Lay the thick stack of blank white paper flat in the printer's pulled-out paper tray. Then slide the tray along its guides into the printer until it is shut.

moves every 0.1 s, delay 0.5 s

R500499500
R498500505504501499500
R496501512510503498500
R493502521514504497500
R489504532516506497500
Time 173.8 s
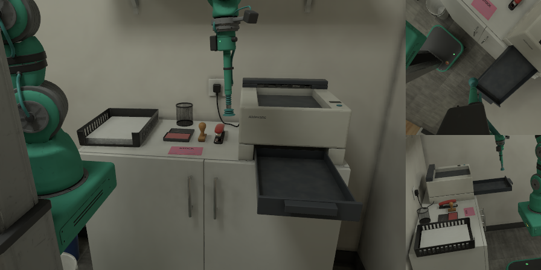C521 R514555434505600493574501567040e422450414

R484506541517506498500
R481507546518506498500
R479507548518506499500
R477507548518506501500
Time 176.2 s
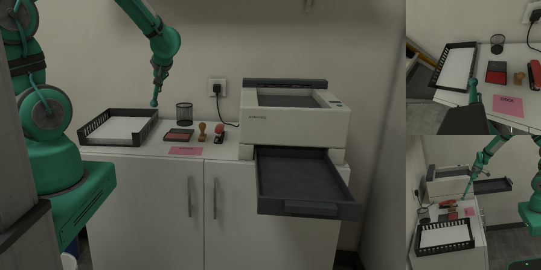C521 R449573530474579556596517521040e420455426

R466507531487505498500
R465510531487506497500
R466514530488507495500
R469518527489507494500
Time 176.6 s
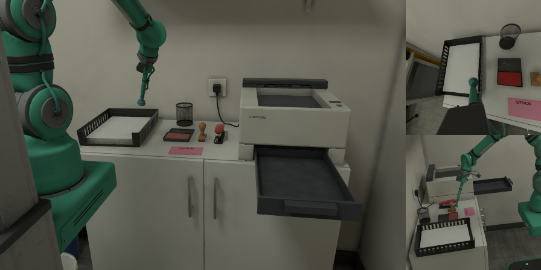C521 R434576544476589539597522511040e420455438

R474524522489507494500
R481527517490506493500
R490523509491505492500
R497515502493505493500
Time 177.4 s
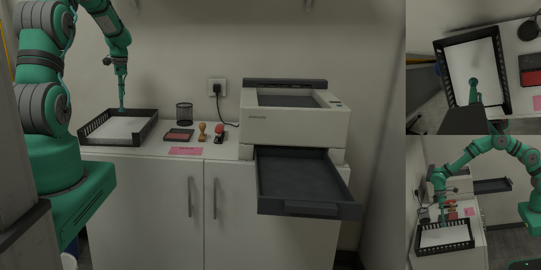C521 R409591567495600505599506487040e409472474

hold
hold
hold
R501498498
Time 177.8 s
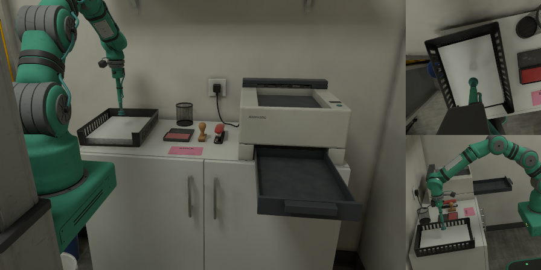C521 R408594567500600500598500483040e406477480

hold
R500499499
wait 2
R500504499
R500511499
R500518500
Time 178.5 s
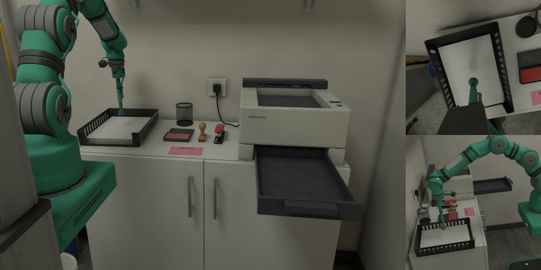C521 R408594567500600500599500483040e407477479

R500522500500500500460
R500521500
R499516499
R500511499
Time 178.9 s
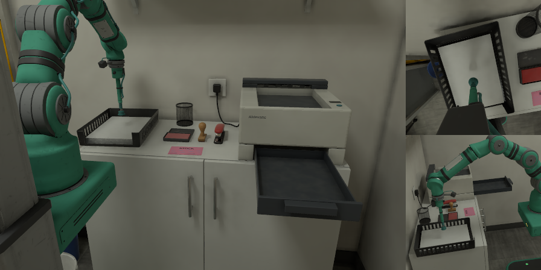C521 R408595567500600500599500483040e406477480

R500510499
R501506499
R500501500
hold
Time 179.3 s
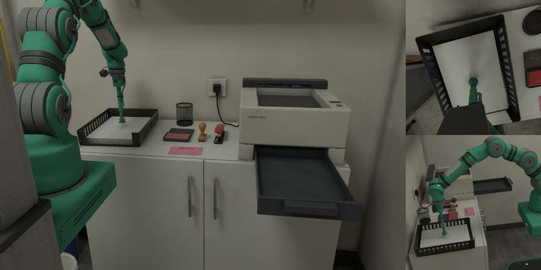C521 R408604567500600500599500483040e406481483

hold
R501495500
R501489500
R500481501
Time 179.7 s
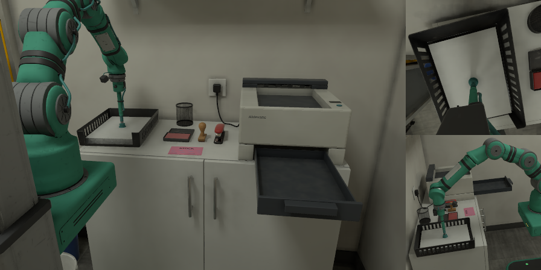C521 R408608567500600500599500483000e406483484

R500472503
R500461502
R500457501
R501458501
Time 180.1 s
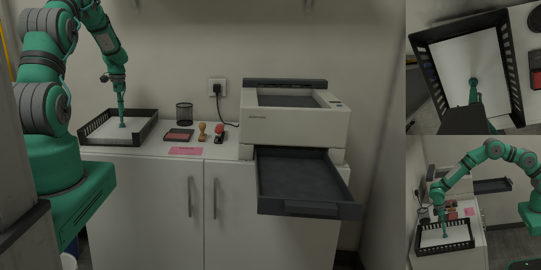C521 R408608567500600500599500483000e406483484

R501463501
R500471501
R500479501
R500489500
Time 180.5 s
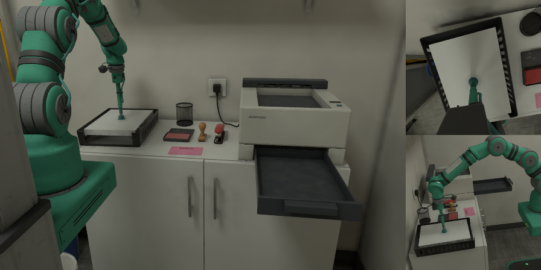C521 R408597567500600500599500483000e406479481

hold
hold
hold
hold
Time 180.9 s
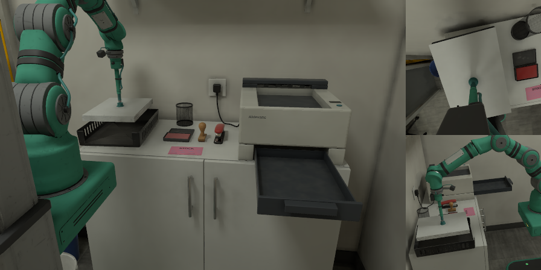C521 R408584567500600500599500483000e406474477

R501496501
R501496502
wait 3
R503495495
R508496489
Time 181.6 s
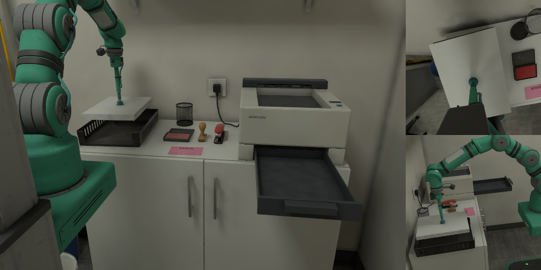C521 R408583567500600500599500483000e406473477

R514496482
R519496475
R524495467
R528495461
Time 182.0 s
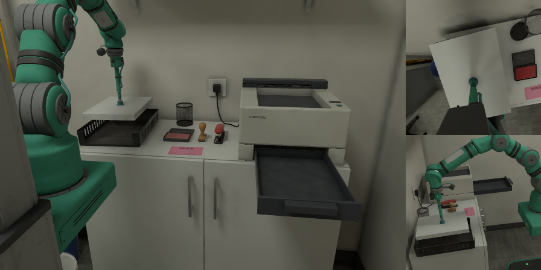C521 R408583567500600500599500483000e406474477

R531496458
R531496458
R531496458499501500500
R531496458
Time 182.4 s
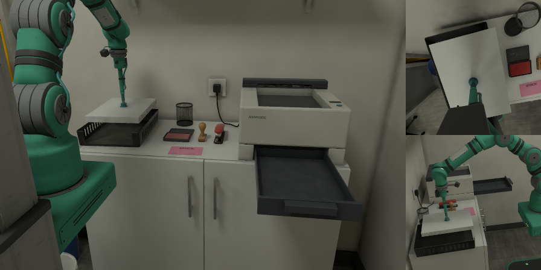C521 R415583558500600501599500483000e409469471

R532496458
R531496457
R531496457
R532496458
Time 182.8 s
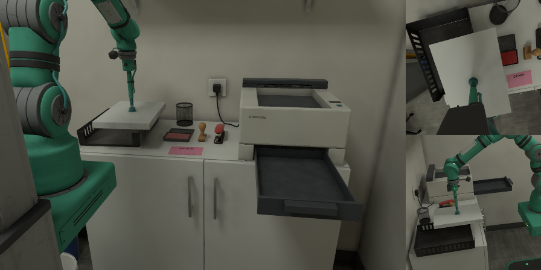C521 R428583539500600501599500483000e413461457

R532496458498501499500
R532496458
R532496458499501500500
R532496458
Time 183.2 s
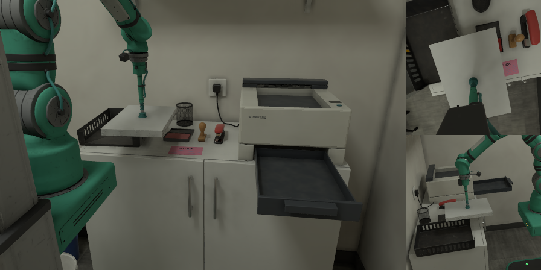C521 R442583520499600501598501483000e416455444

R532496458
R531496458499501499500
R531497458
R532497458
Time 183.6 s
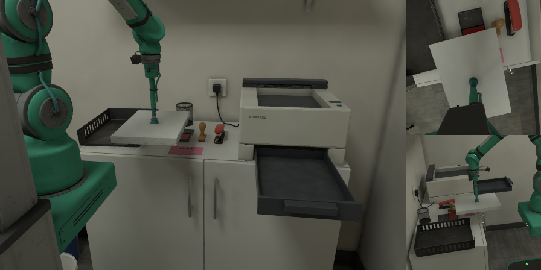C521 R456582501500600501598500482000e417452432

R533496458
R533496458
R533496458
R533496459499501499500
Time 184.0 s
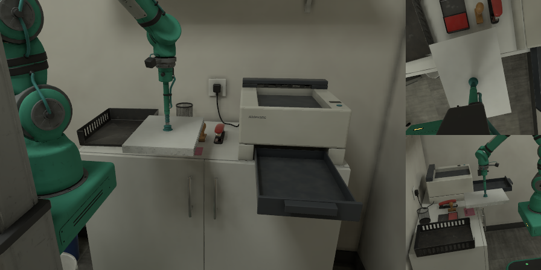C521 R470582481499600501598501481000e418450423

R537497462
R540498465
R545498471
R548499477
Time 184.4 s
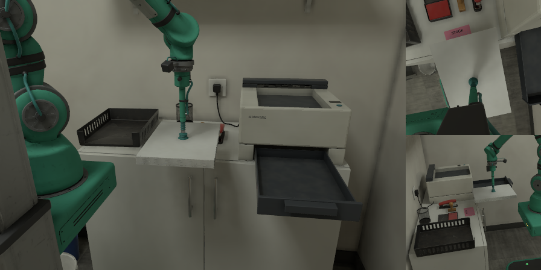C521 R484583462499600501598501481000e419450419

R552499485499501499500
R554500491499501499500
R554500498
R554501503
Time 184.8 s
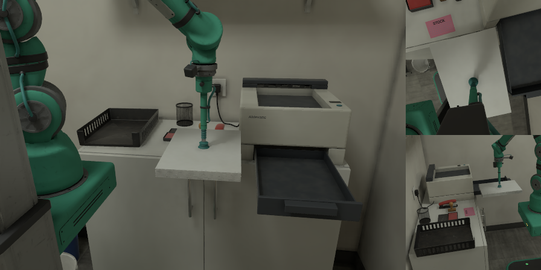C521 R500583445499600501598501481000e425451417

R554501506
R554501507500501499500
R552500507
R549500507
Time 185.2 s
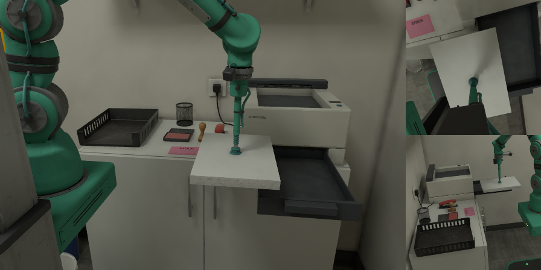C521 R523584438499600500598501480000e442456418

R542500506
R535499505
R525498503
R516497502
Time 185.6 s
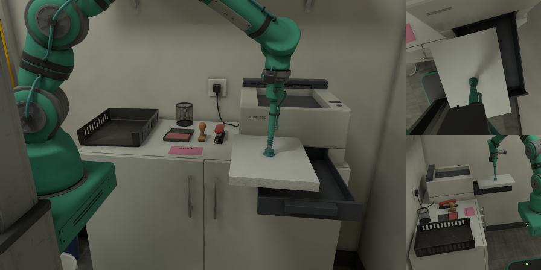C521 R547586441498600500598502478000e461466422

R507496501
hold
hold
hold
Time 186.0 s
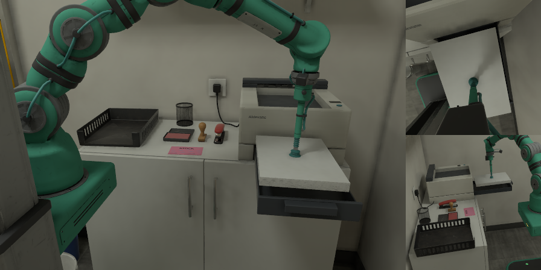C521 R564588443499600500598501479000e476478424

R500501503
R501507506
R501514507
R501517505
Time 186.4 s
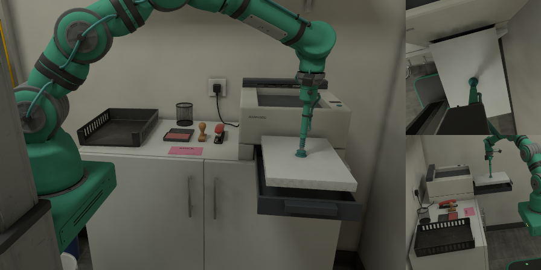C521 R567588443500600500598500479000e478480424

R500520503
R499520501
R499515500
R500509500
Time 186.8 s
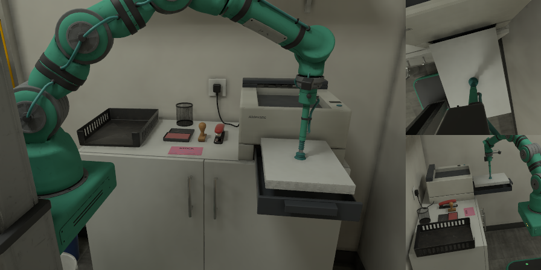C521 R567592445500600500598500478000e479482425

R500506500
R500508500500500500530
R500504501
hold
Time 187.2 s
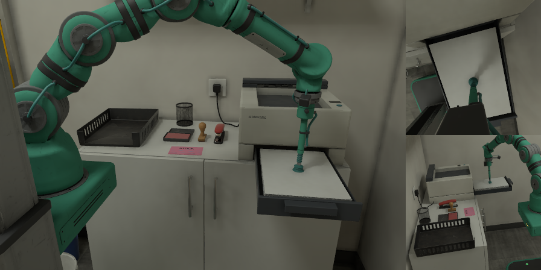C521 R567602446499600500598500479000e482486426

hold
hold
hold
hold
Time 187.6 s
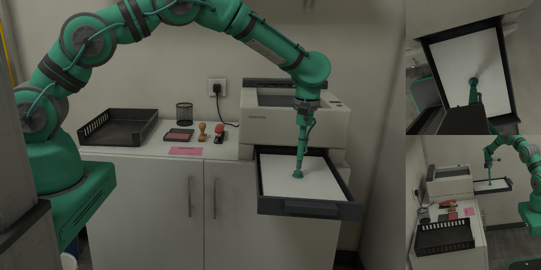C521 R568606446500600500598500479000e483488426

hold
hold
hold
R498499499
hold
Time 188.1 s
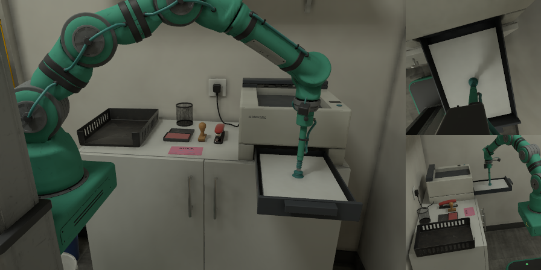C521 R568606446500600500598500479040e483488426

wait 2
R499491500
R499483499501501499500
R499474494503504497500
R498469488506508496500
R496470477509510494500
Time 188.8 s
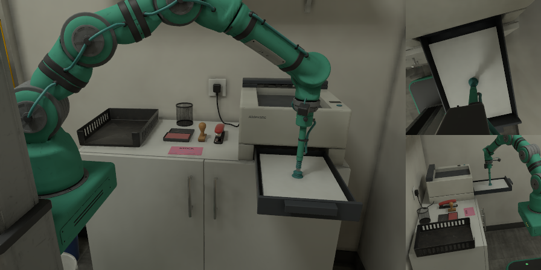C521 R567607445500600500598500479040e483488426

R495476466510511493500
R494485459510512493500
R494494457510512493500
R495498456510512493500
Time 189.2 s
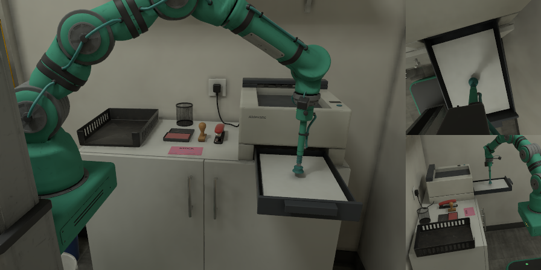C521 R567600444502600502597499476040e480483425

R495499455510512493500
R494499455510512493500
R494499455510512493500
R495500456510512493500e489496476
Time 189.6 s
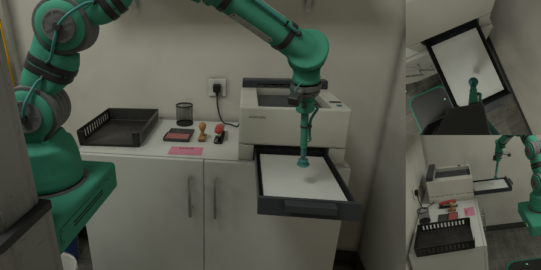C521 R565590430514598515591493459040e469472413

R495502457510512493500e491499476
R495508463509511493500e495505478
R496516472508510494500e499509481
R498525485508510494500
